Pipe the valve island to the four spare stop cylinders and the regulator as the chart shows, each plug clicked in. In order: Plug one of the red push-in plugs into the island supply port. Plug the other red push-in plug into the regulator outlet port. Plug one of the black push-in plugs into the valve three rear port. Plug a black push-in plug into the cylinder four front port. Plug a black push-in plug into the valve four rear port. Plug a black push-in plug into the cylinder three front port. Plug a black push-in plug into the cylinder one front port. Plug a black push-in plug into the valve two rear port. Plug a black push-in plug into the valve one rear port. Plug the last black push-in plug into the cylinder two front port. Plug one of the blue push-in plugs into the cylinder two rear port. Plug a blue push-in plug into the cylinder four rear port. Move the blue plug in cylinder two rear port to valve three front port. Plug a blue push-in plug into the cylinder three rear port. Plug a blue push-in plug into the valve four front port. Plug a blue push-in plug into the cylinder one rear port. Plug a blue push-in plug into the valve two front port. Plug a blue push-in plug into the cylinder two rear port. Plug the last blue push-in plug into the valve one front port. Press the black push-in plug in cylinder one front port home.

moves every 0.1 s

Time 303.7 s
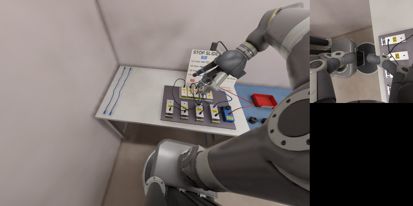C557 R545586320440577477522544587022t500476658i530625657m500522660r470625657e541519249 E513557

R460523500503483503500
R459523500504483503500
R459523500504483504500
R459524500503483504500
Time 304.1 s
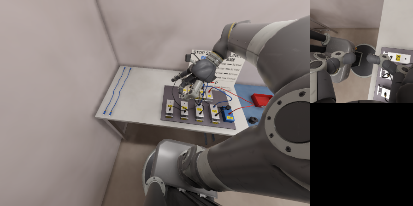C557 R527596319444575465495540592022t500476658i530625657m500522660r470625657e541519251 E513557

R459524502503483503500
R459524502503483503500
R458525502504483504500
R459526502504483504500
